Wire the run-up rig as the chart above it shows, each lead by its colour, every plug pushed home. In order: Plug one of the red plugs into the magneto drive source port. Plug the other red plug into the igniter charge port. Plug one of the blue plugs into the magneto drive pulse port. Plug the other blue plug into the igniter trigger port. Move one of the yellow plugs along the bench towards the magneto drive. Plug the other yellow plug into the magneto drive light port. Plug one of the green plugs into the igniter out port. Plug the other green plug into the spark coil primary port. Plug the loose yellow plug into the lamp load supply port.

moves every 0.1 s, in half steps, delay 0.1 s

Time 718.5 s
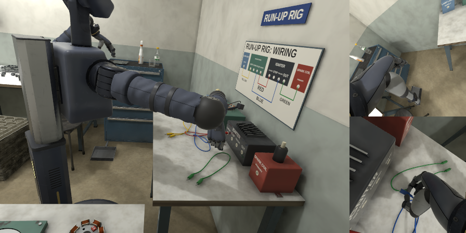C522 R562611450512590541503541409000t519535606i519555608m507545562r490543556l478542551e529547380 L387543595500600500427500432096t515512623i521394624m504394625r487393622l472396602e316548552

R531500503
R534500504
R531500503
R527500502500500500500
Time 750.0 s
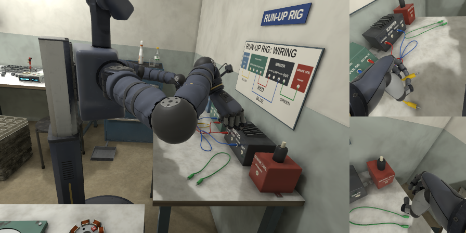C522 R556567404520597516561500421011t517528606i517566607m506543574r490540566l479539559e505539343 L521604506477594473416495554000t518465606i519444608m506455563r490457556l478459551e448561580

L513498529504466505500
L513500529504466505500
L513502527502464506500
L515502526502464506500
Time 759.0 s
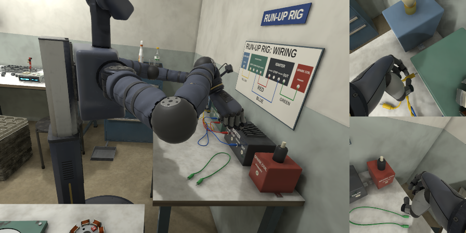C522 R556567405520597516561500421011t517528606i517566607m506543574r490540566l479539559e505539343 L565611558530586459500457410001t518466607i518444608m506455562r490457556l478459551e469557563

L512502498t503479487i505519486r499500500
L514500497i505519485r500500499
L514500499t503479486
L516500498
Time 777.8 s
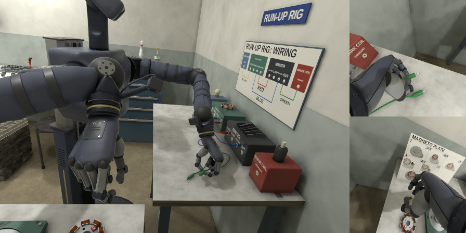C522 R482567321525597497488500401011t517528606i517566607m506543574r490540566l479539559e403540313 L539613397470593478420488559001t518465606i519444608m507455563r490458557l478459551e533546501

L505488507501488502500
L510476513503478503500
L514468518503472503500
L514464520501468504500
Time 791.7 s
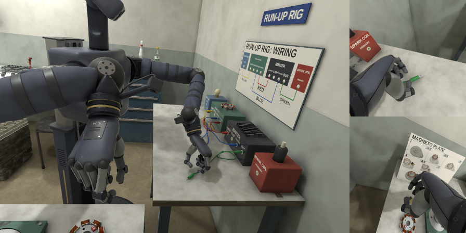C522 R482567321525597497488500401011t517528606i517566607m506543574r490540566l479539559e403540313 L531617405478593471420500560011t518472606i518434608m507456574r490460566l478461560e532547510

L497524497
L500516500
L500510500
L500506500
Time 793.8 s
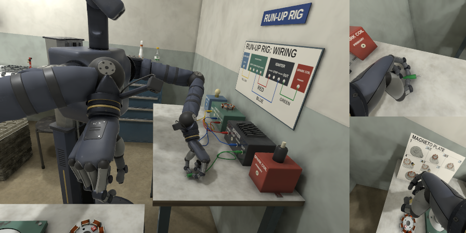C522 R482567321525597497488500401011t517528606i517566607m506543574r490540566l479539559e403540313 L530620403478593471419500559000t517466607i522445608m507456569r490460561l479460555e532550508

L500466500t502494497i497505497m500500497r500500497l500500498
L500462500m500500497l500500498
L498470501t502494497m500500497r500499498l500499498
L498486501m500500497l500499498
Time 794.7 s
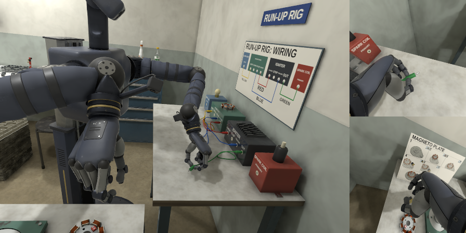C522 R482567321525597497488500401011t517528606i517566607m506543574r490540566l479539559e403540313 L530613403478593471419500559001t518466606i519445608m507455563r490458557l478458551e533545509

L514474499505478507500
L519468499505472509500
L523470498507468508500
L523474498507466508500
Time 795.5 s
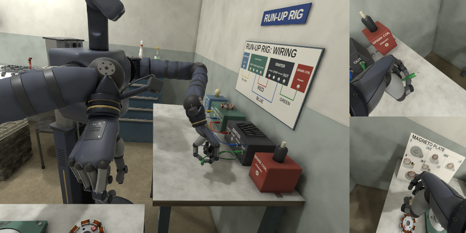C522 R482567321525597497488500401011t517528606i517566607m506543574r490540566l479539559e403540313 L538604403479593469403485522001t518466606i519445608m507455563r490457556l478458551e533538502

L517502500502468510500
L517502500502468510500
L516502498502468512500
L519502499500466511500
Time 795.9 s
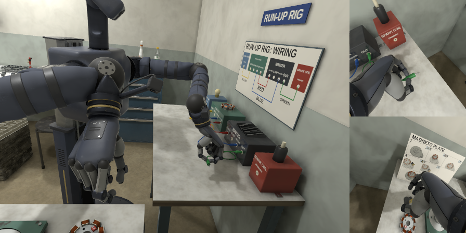C522 R482567321525597497488500401011t517528606i517566607m506543574r490540566l479539559e403540313 L542604402480592466403477497001t518466606i519445608m507455563r490457556l478458551e533539497

L517502500498466511500
L517502500498468511500
L517500500497468510500
L517500500497466510500
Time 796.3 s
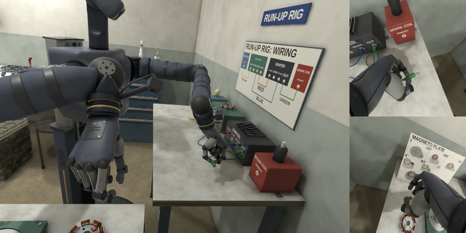C522 R482567321525597497488500401011t517528606i517566607m506543574r490540566l479539559e403540313 L546604402481590460409469472001t518466606i519445608m507455563r490457556l478458551e533540494

L517502500495466510500
L517502500495468510500
L517502500495468510500
L514502499493466509500
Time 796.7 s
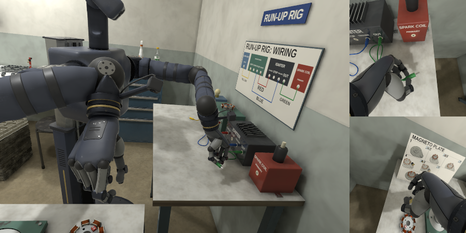C522 R482567321525597497488500401011t517528606i517566607m506543574r490540566l479539559e403540313 L550604401485587453422461452001t518466606i519445608m507455563r490457556l478458551e532542491

L515502501493466509500
L517500500492466507500
L516500498492466507500t499494497
L515502501490468508500
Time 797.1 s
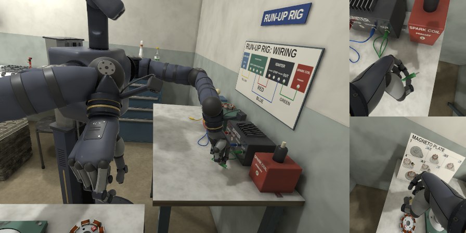C522 R482567321525597497488500401011t517528606i517566607m506543574r490540566l479539559e403540313 L554605401493583445440453436001t518466606i519445608m507455563r490457556l478458551e532544490

L515502501490468506500
L515502501490466506500
L514502499489466504500
L514502499489466504500
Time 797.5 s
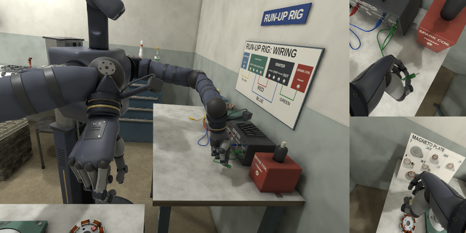C522 R482567321525597497488500401011t517528606i517566607m506543574r490540566l479539559e403540313 L558605400505578438463444426001t517465606i519444608m507455563r490457556l478458551e532547489

L514502499489466504500
L514502499490466502500
L514502499490466502500
L514502497488466502500
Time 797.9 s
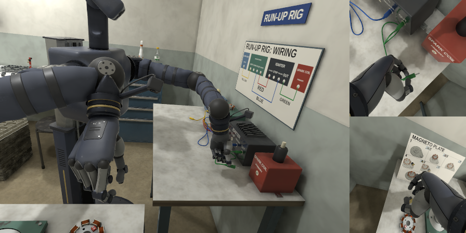C522 R482567321525597497488500401011t517528606i517566607m506543574r490540566l479539559e403540313 L562605400518574435482438424001t517466606i519444608m507455563r490457556l478458551e532548488

L514502499487468501500
L517504500489470498500
L520506501491476499500
L523510499496484500500
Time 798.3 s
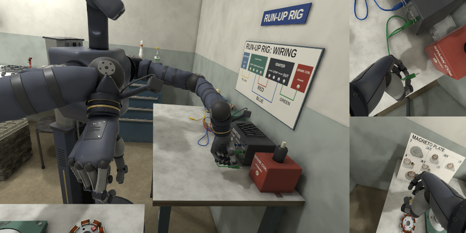C522 R482567321525597497488500401011t517528606i517566607m506543574r490540566l479539559e403540313 L566606400534568435501431428001t517466606i519444608m507455563r490457556l478458551e531550487

L530514501497492499500
L532518505
L530516505
L527514504
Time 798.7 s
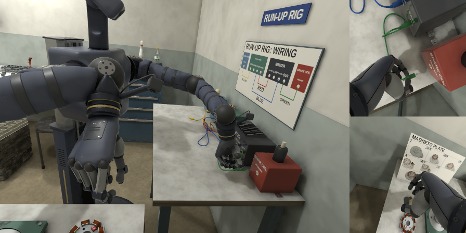C522 R482567321525597497488500401011t517528606i517566607m506543574r490540566l479539559e403540313 L573609400539567436506429430001t517465606i519444608m507455563r490457556l478458551e531553486

L518510502
L507504502
Lt501495498i501506496
hold
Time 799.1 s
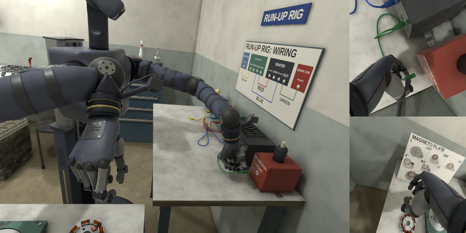C522 R482567321525597497488500401011t517528606i517566607m506543574r490540566l479539559e403540313 L576611400539566436506429430001t517465606i519444608m507455563r490457556l478458551e530553485

hold
hold
L513500499500496500500
L521500498501494502500
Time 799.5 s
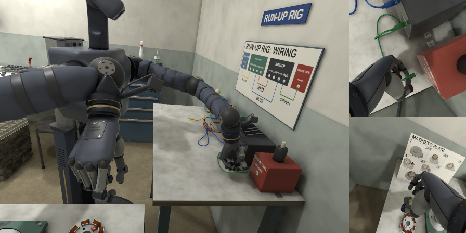C522 R482567321525597497488500401011t517528606i517566607m506543574r490540566l479539559e403540313 L576611400539566436506429430001t517466606i519444608m507455563r490457556l478458551e530553485

L517500500
L513498501
L509498501
L507500502
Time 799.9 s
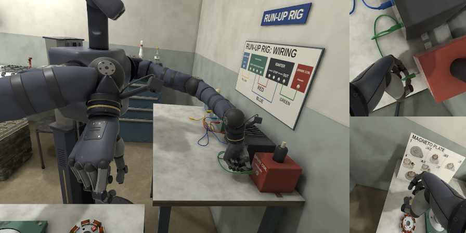C522 R482567321525597497488500401011t517528606i517566607m506543574r490540566l479539559e403540313 L580611400540567437508429430001t517466606i519444608m507455563r490457556l478458551e530553483

L509500501
L509500501
hold
Lt501494498i502507496
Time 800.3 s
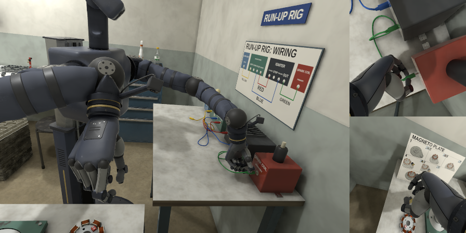C522 R482567321525597497488500401011t517528606i517566607m506543574r490540566l479539559e403540313 L582611400540567437508429430001t517466606i519444608m507455563r490457556l478458551e530553482

Lt501493497i502508495
Lt501491496i502509494
Lt501490495i501511493
Lt501489494
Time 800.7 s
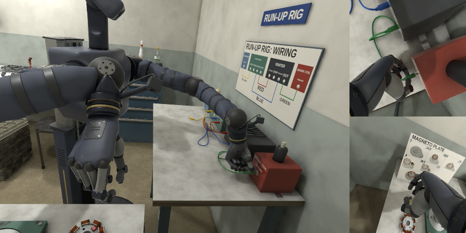C522 R482567321525597497488500401011t517528606i517566607m506543574r490540566l479539559e403540313 L582611401540567437508429430001t517465606i520444608m507455563r490457556l478458551e530553482

Lt501488494i500514491
Lt502488494
Li498515489
L501498497t505482490i503519485
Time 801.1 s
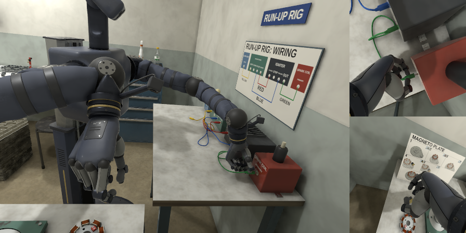C522 R482567321525597497488500401011t517528606i517566607m506543574r490540566l479539559e403540313 L582611401540567438509429430000t516465606i520444609m507455563r490457556l478458551e530553482

L505500496t505480488i505520484
L510500498t505479487i505521483
L513500499
L515498501i505521484
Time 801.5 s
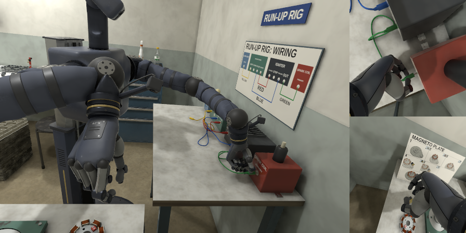C522 R481567321525597497488500401011t517528606i517566607m506543574r490540566l479539559e403540313 L583611400540567437508429430000t517465606i518444608m507455563r490457556l478458551e529553480

L517498500
L519498499
L522498500
L522498502
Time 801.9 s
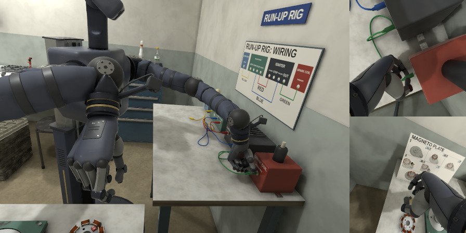C522 R481567321526597497488500401011t517528606i517566607m506543574r490540566l479539559e402540313 L584611400539567437509430430000t516464606i518444609m507455563r490457556l478458551e529553479

L520498503
hold
L519498505
L519496504
hold
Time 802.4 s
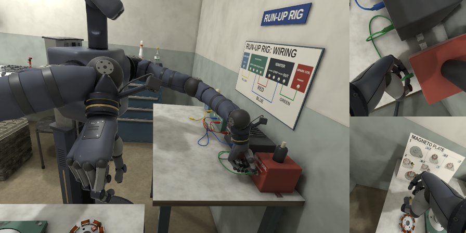C522 R481567321526597497488500401011t517528606i517566607m506543574r490540566l479539559e402540313 L584611400539567437509429430000t516464606i518444609m507455563r490457556l478458551e529553479

L512496504
L506498504
L504498505
L501498504t504480487i505521485
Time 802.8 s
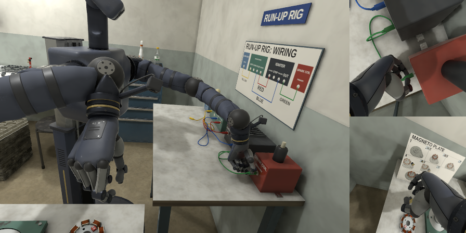C522 R482567321525597497488500401011t517528606i517566607m506543574r490540566l479539559e403540313 L584611400540567437508429430000t516464606i518444609m507455563r490457556l478458551e529553480

hold
hold
L507498502
L511498500
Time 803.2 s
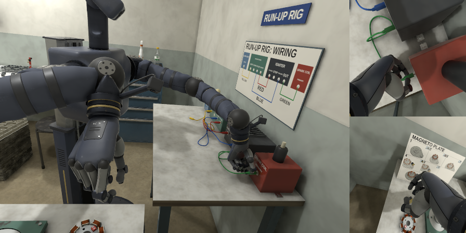C522 R482567321525597497488500401011t517528606i517566607m506543574r490540566l479539559e403540313 L584611400540567437508429430000t516464606i518444609m507455563r490457556l478458551e529553480

L514498499
L518496502
L522496502
L527496502
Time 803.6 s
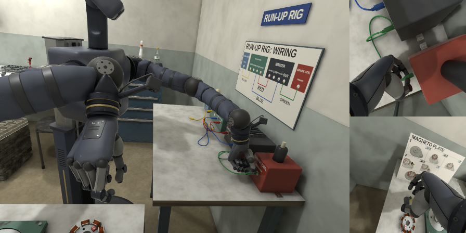C522 R481567321526597497488500401011t517528606i517566607m506543574r490540566l479539559e402540313 L584611400539567437509430430000t515463606i518444609m507455563r490457556l478458551e529553479

hold
L521496505
hold
L522496500
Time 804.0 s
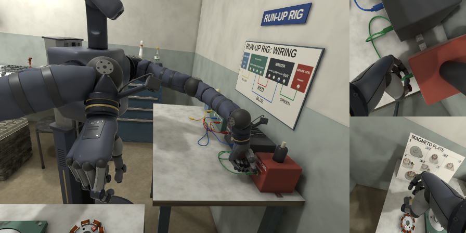C522 R481567321526597497488500401011t517528606i517566607m506543574r490540566l479539559e402540313 L585611400539567437509429430000t515463605i518443609m507455563r490457556l478458551e529553479

hold
L514496499
L514498499
L515500501
L514500499
hold
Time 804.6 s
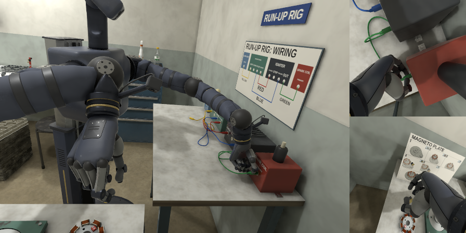C522 R481567321526597497488500401011t517528606i517566607m506543574r490540566l479539559e403540313 L586611400540567438509429430000t515463605i518443609m507455563r490457556l478458551e529553479

hold
L513498499
hold
L513496499
L507496502
L501498502
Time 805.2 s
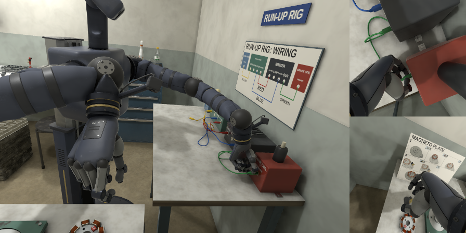C522 R481567321526597497488500401011t517528606i517566607m506543574r490540566l479539559e403540313 L586611400540567438509429430000t515463605i518443609m507455563r490457556l478458551e529553479

L498498501
L498498501
L498498501
hold
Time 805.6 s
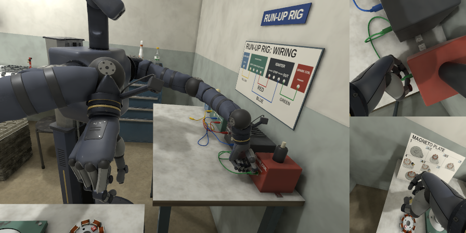C522 R482567321525597497488500401011t517528606i517566607m506543574r490540566l479539559e403540313 L585611400540567437508429430000t516464606i518444609m507455563r490457556l478458551e529553480

hold
L500498500t502489494i502512493
L498496501500498500500t499500500i500501500
L492486507t499502500i497499499
L482474514t499503500i495498498
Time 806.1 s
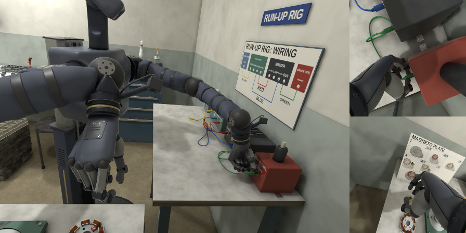C522 R482567321525597497488500401011t517528606i517566607m506543574r490540566l479539559e403540313 L585610401541567438509429430001t516464606i520442610m507455563r490457556l478458551e530553481

L459462510t500504500i499497499
L443454503501500497500t500507501i499492499m500501503r500501502l500501501
L433456498502496499500t501506501m500501507r500500504l500500503
L432460501504492500500t501503500m500502507r500501504l500501503
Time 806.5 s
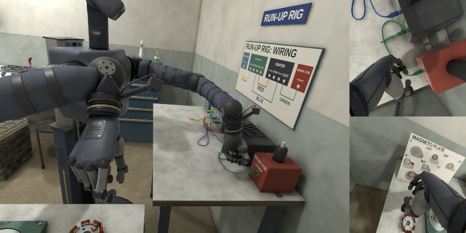C522 R482567321525597497488500401011t517528606i517566607m506543574r490540566l479539559e403540313 L575602402542567438508429430009t516470606i518436608m507456565r490457557l478459552e531549486

L444472526507484502500m499500506r500503504l501502505
L459486555510476503500t501500500m499500504r500503504l501502504
L470498578513472506500m500499503r500502504l500500503
L477504590516468507500m500500502r500500502l500500502
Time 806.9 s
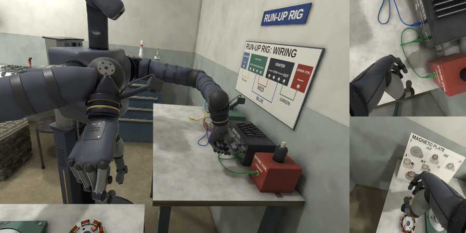C522 R482567321525597497488500401011t517528606i517566607m506543574r490540566l479539559e403540313 L563597413550571451521435427012t517472606i517434608m506457573r490460563l478461557e532545493

L481506593516466509500r500500502
L481506593516464509500i500501500
L481506595514464509500r500499502l501500501
L482506597514464509500e499482552
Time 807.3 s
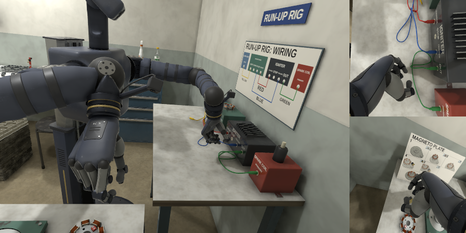C522 R482567321525597497488500401011t517528606i517566607m506543574r490540566l479539559e403540313 L560598432555578470541443429011t517472607i517434608m506457574r490460565l478461559e533545501

Re500498500 L482506597515464511500e497464548
L483506595513464512500e495464547
L483506595511464513500e492464550
L483506595512464515500e490474551
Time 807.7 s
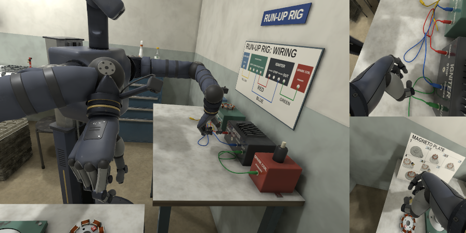C522 R482567321525597497488500401011t517528606i517566607m506543574r490540566l479539559e402539313 L556599453554584492563454437011t517472607i517434608m506457574r490460566l479461559e532539513

L483506595512464515500e486490559
L484506596510466513500e484486558
L484506596508466514500e481484557
L483506595508464516500
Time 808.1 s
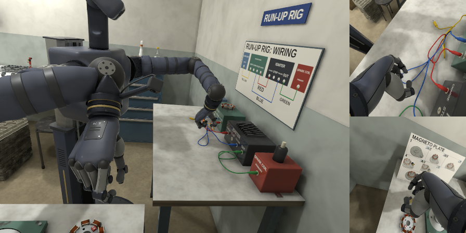C522 R482567321525597497488500401011t517528606i517566607m506543574r490540566l479539559e402540313 L552601475545589512581465453011t517472607i517434608m506457574r490460566l479461559e529535525

L485506594508464516500
L486506596508464514500
L486506596506464515500
L486506596504466516500
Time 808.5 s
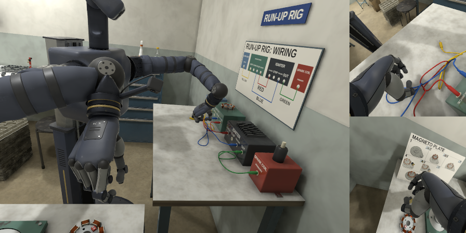C522 R482567321525597497488500401011t517528606i517566607m506543574r490540566l479539559e402540313 L548602497529592527594477476011t517472607i517434608m506457574r490460566l479461559e524535539

L486506596504466516500
L484506596504464516500
L486506596502464516500
L488506595502466516500
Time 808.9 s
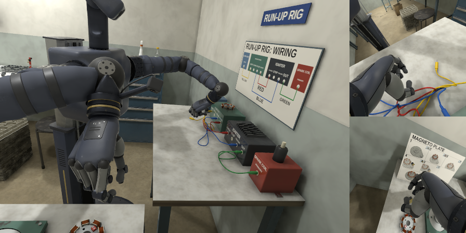C522 R482567321525597497488500401011t517528606i517566607m506543574r490540566l479539559e402540313 L543604521506594535599491506011t517472607i517434608m506457574r490460566l479461559e513538555

L488514584501470514500
L488522569500476511500e475506525
L494528545500484506500
L498530522501492504500
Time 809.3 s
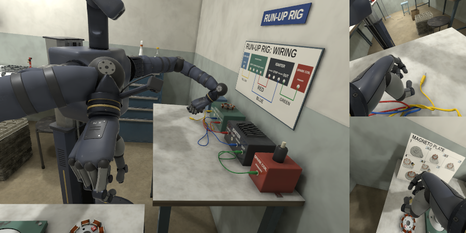C522 R482567321525597497488500401011t517528606i517566607m506543574r490540566l479539559e402539313 L541607536492593535597499523011t517472607i517434608m506457574r490460566l479461559e508540561

L499522509
hold
hold
hold
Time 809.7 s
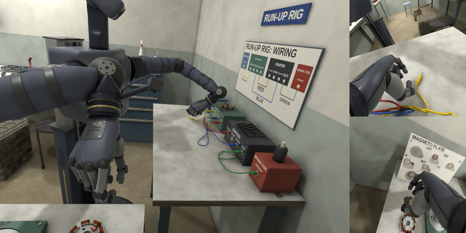C522 R482567321525597497488500401011t517528606i517566607m506543574r490540566l479539559e402539313 L541611538490593535597500525011t517472607i517434608m506457574r490460566l479461559e508541561

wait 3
L501498497
hold
L500500500
hold
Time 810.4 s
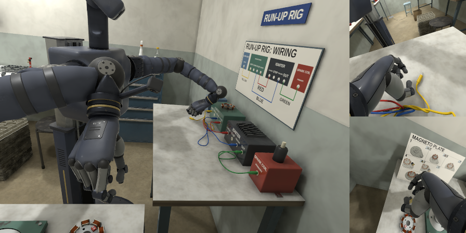C522 R482567321525597497488500401011t517528606i517566607m506543574r490540566l479539559e402539313 L541611537491593535597500525011t517472607i517434608m506457574r490460566l479461559e508541561

L499502503t500503500i500497500
L496512512
L494524524499498498500
L492530529
L491530527
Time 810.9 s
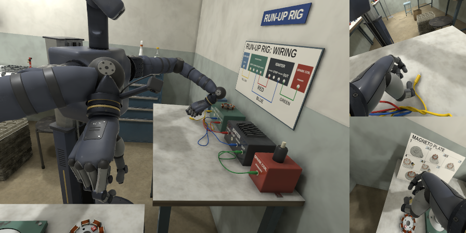C522 R482567321525597497488500401011t517528606i517566607m506543574r490540566l479539559e402539313 L540614540491593535597500526015t517474607i517432608m506457574r490460566l479461559e507542562

L495530519
L496528512
L500522504
L500518500
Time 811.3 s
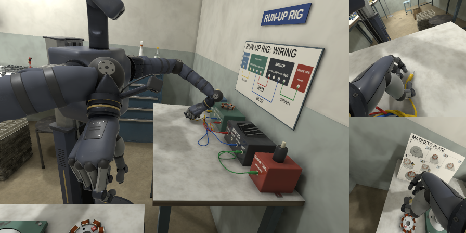C522 R482567321525597497488500401011t517528606i517566607m506543574r490540566l479539559e402539313 L539620545491593535597500526016t517475607i517431608m506457574r490460566l479461559e506544563

L500512500
L500506500
hold
hold
